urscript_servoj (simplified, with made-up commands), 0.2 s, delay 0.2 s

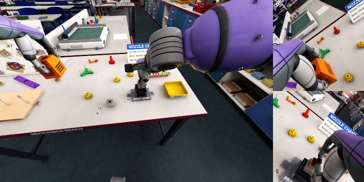R joints 143 27 -107 119 -122 65 -94, 509 23 96, 8 3 -100, 95 32 8, 9, tips 18 29 107, 19 62 108, 6 45 63, -10 43 55. L joints 140 85 -75 133 79 -93 58, 427 319 207, 0 0 -100, -97 -24 0, 45, tips 15 -18 125, 24 -78 126, 6 -78 125, -10 -44 55. Torso joints 303. Camera 196 9 378, 66 8 -75, 12 -99 0
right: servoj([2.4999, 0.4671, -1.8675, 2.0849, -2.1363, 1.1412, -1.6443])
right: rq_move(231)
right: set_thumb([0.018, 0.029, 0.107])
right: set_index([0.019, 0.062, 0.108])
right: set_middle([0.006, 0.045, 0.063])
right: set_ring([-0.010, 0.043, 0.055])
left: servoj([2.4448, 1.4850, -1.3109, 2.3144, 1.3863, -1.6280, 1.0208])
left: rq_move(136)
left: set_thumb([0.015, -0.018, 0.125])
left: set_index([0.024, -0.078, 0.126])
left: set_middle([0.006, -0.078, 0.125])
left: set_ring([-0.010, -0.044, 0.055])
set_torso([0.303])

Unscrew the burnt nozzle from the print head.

right: servoj([2.4865, 0.1344, -1.8257, 1.8468, -1.8943, 1.7455, -0.9042])
right: rq_move(225)
right: set_thumb([0.018, 0.029, 0.106])
right: set_index([0.018, 0.065, 0.108])
right: set_middle([0.006, 0.044, 0.071])
right: set_ring([-0.010, 0.041, 0.064])
left: servoj([2.4466, 1.4841, -1.3093, 2.3138, 1.3881, -1.6297, 1.0208])
left: rq_move(177)
left: set_thumb([0.017, -0.037, 0.121])
left: set_index([0.023, -0.069, 0.125])
left: set_middle([0.006, -0.069, 0.123])
